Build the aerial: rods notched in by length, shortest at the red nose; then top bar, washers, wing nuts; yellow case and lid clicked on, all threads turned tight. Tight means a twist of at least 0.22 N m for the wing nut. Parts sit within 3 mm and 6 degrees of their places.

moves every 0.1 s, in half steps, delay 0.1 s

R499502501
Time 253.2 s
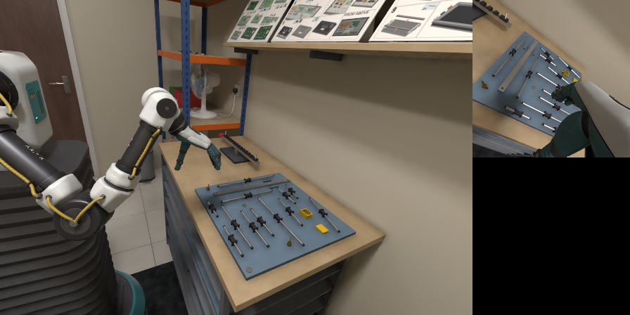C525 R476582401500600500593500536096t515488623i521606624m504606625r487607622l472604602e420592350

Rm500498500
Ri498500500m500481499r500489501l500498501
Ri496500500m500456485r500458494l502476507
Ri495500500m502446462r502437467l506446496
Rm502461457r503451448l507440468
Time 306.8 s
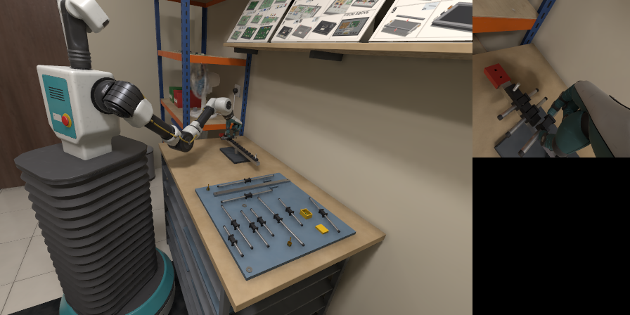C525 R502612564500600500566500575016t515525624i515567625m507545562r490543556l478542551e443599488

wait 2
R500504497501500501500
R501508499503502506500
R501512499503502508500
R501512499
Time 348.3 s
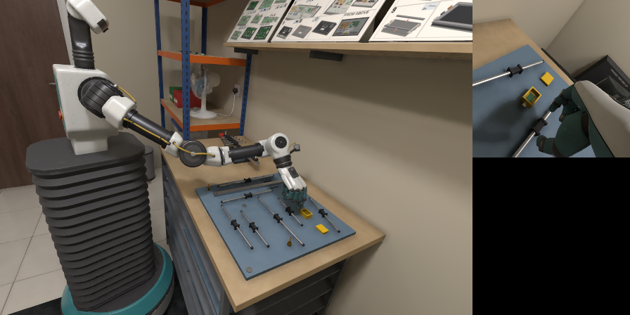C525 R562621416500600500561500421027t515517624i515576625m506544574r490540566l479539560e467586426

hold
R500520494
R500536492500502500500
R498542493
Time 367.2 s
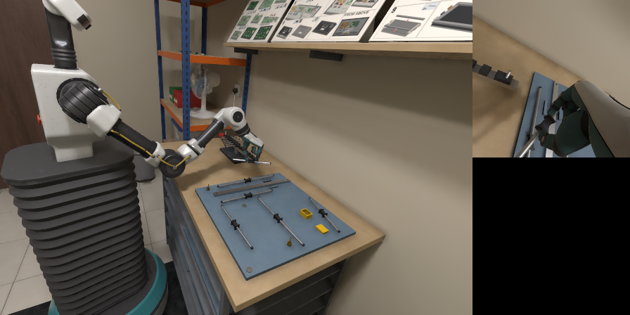C525 R526606476500600499597501524016t515525624i516567625m506545562r490542556l478541551e444603439

R497484588501470499500
R498490564501480499500
R498494534501490501500
R499496513501496501500
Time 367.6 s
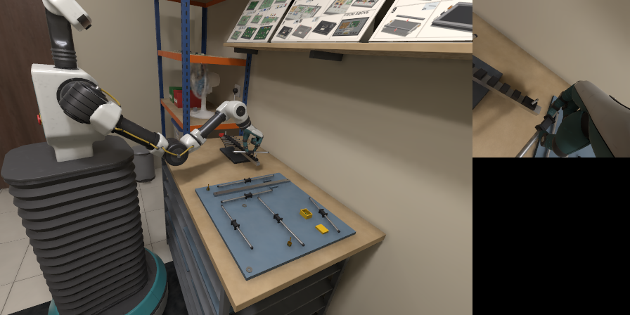C525 R526603492500600499591500542016t515525624i516567625m506545562r490542556l478541551e444596451

hold
R500502497501500499500
hold
hold
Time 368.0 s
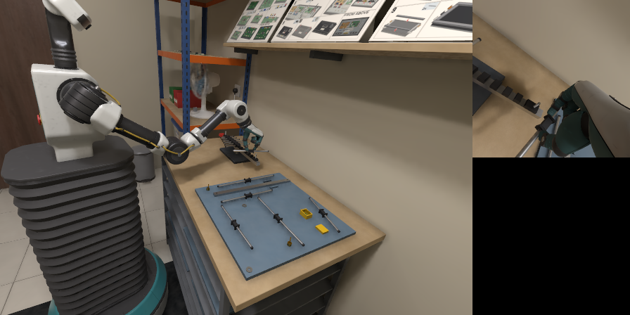C525 R526602494500600500590500543016t515525624i516567625m506545562r490542556l478541551e444595452

hold
hold
hold
R498502496
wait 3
B500498504
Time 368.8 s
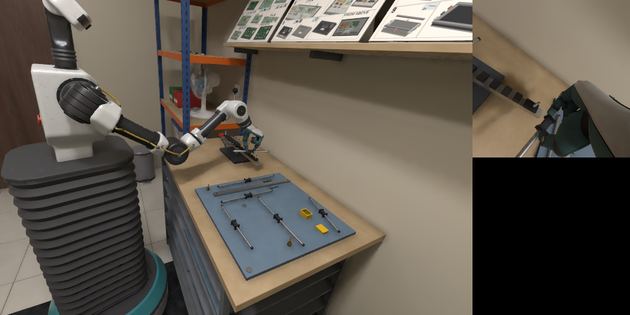C525 R526603493500600500590500543016t515525624i516567625m506545562r490542556l478541551e444595451

B500493515
B500485532
B501477548
B502470561
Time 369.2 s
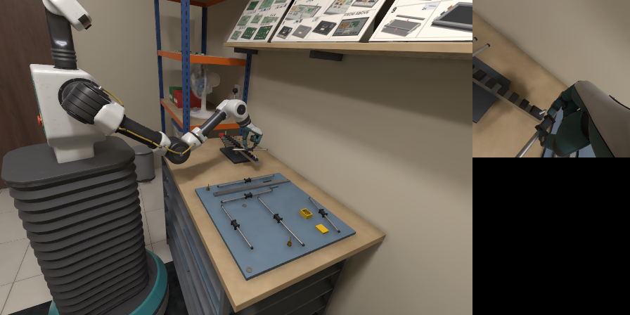C525 R526602500500600500587500548016t515525624i516567625m506545562r490542556l478541551e445595453

B502467569
R499502501 B502466573
Rt502511498i501490498r500501499 B502467572
B502470566
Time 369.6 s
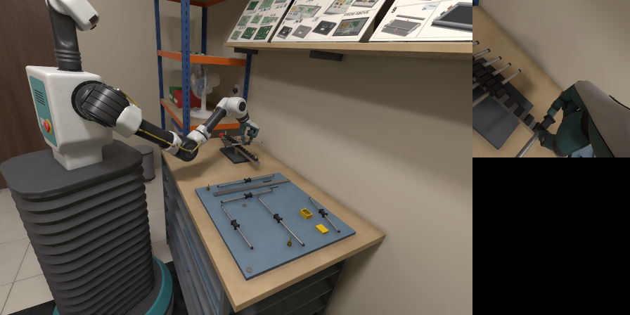C525 R522603522500600500576500565016t515525624i516567625m506545562r490542556l478541551e452595460

B502474556
B501480543
B500488526
hold
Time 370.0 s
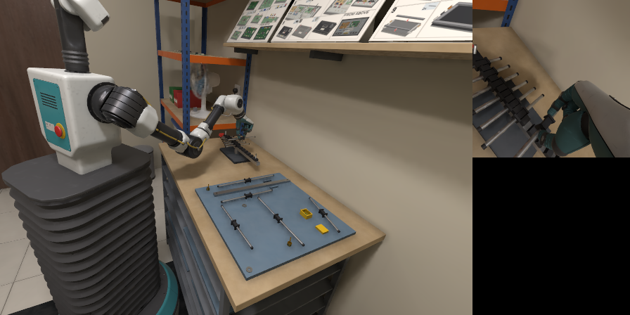C525 R516603538500600500566500575016t516525624i515567625m506545562r490543556l478541551e455595467

hold
hold
hold
hold
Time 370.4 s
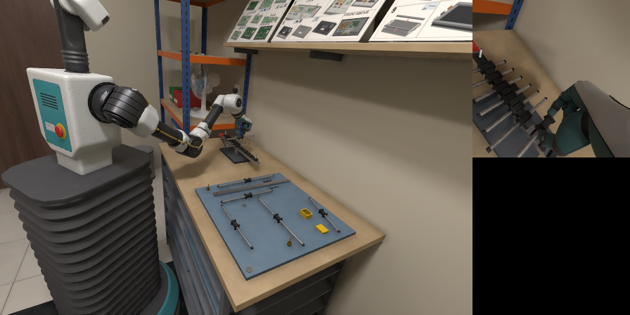C525 R515603539500600500565500576016t516525624i515567625m506545562r490543556l478541551e456595468

hold
hold
R497520500
R499538501
R497548500
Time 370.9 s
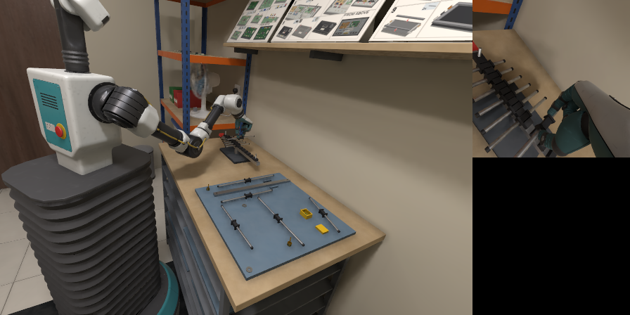C525 R515604539500600500566500576016t516525624i515567625m506545562r490543556l478541551e456595468

R499540501
R497526500
hold
hold
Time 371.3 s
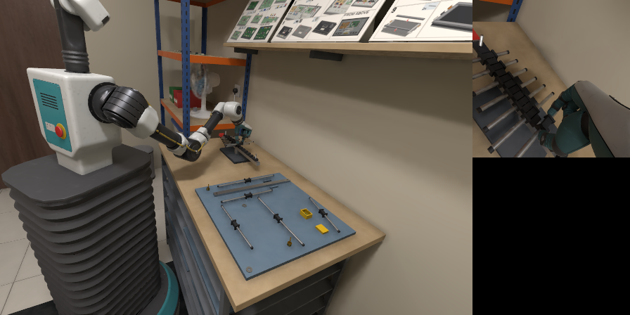C525 R515612539500600500566500576016t516525624i515567625m506545562r490543556l478541551e454598465

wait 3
R496500502
Rt500510497i501489497
hold
hold
